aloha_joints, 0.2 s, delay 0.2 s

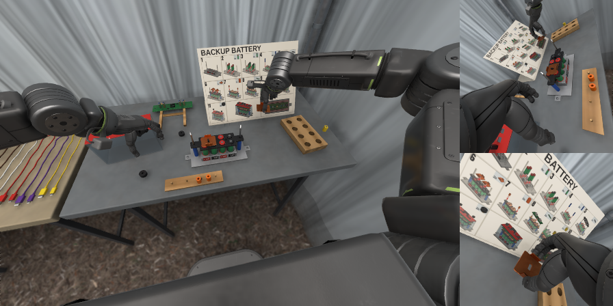R joints 110 45 -118 96 66 -61 75, 613 -243 130, 0 1 -100, 96 -28 0, 41, tips 12 12 104, 20 65 105, 5 65 105, -9 34 51, -18 34 46. L joints 123 60 -123 124 90 -43 18, 464 159 157, 0 0 -100, -71 71 0, 68, tips 12 1 104, 20 -80 106, 5 -80 105, -9 -34 55, -18 -33 50. Torso joints 625. Base. Camera 127 -14 507, 59 -12 -80, -19 -98 0
[2.144, 1.049, -2.140, 2.156, 1.576, -0.746, 0.319, 0.85, 0.012, 0.001, 0.104, 0.020, -0.080, 0.106, 0.005, -0.080, 0.105, -0.009, -0.034, 0.055, -0.018, -0.033, 0.050, 1.926, 0.792, -2.061, 1.673, 1.156, -1.069, 1.317, 0.50, 0.012, 0.012, 0.104, 0.020, 0.065, 0.105, 0.005, 0.065, 0.105, -0.009, 0.034, 0.051, -0.018, 0.034, 0.046, 0.625, 0.000, 0.000, 0.000]

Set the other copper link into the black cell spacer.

[2.144, 1.049, -2.140, 2.155, 1.577, -0.746, 0.319, 0.85, 0.012, 0.001, 0.104, 0.020, -0.079, 0.106, 0.005, -0.080, 0.105, -0.009, -0.034, 0.055, -0.018, -0.033, 0.049, 2.051, 0.732, -2.014, 1.836, 1.253, -1.176, 1.346, 0.32, 0.013, 0.017, 0.103, 0.019, 0.062, 0.105, 0.005, 0.063, 0.105, -0.009, 0.035, 0.051, -0.018, 0.034, 0.046, 0.625, 0.000, 0.000, 0.000]
